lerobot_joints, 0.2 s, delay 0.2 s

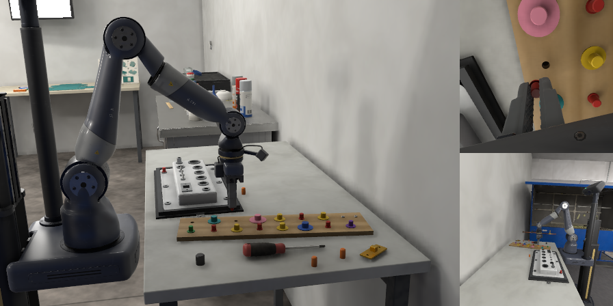R joints -1 25 101 0 54 2, 437 7 63, -1 1 -100, -2 -100 0, 10. Torso joints 461. Base. Camera 237 -1196 531, 16 95 -26, 99 -17 -3
{"j1.pos": -0.8, "j2.pos": 24.8, "j3.pos": 101.4, "j4.pos": 0.4, "j5.pos": 54.4, "j6.pos": 1.5, "grip.pos": 9, "t1.pos": 460.6, "forward.pos": 0.0, "left.pos": 0.0, "turn_left.pos": 0.0}

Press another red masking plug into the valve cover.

{"j1.pos": -14.3, "j2.pos": 18.0, "j3.pos": 106.1, "j4.pos": 0.5, "j5.pos": 56.4, "j6.pos": 15.0, "grip.pos": 0, "t1.pos": 460.5, "forward.pos": 0.1, "left.pos": 0.2, "turn_left.pos": 0.0}
